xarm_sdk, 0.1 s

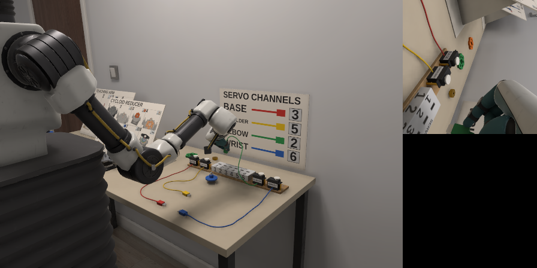R 645 -150 116, 71 -3 -71, 10 99 5, 4, tips 16 33 124, 16 59 126, 7 45 63, -10 43 56, -22 42 51. Base. Camera -272 -827 492, 73 63 -27, 65 -76 -4
arm.set_servo_cartesian([645.3, -150.1, 116.3, 176.2, 44.8, 171.8])
arm.set_gripper_position(32)
arm.move_thumb(16.3, 33.3, 124.2)
arm.move_index(15.7, 58.7, 125.5)
arm.move_middle(6.5, 45.1, 62.6)
arm.move_ring(-10.3, 42.8, 56.1)
arm.move_little(-22.2, 41.6, 50.8)
base.move(0.0, 0.0, 0.0)

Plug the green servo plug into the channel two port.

arm.set_servo_cartesian([653.1, -140.6, 91.0, 179.6, 47.4, 177.3])
arm.set_gripper_position(0)
arm.move_thumb(18.2, 51.1, 118.3)
arm.move_index(18.6, 41.8, 119.6)
arm.move_middle(6.4, 44.9, 62.9)
arm.move_ring(-10.6, 43.2, 56.7)
arm.move_little(-21.9, 41.6, 50.4)
base.move(-0.1, 0.1, 0.0)
